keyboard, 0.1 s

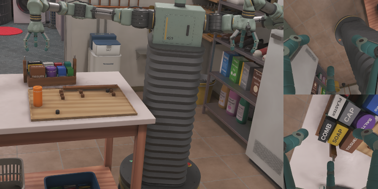R -538 582 2047, 1 100 -1, 30 -1 -95, 96, tips 0 -57 146, 49 27 146, -48 27 146. L 530 434 1813, 0 100 0, -94 0 -35, 92, tips 0 53 146, 47 -27 147, -46 -27 147. Base. Camera 1648, 3 37 93, 100 -8 0

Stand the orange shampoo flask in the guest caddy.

L> x1 B 24 8 -1.1
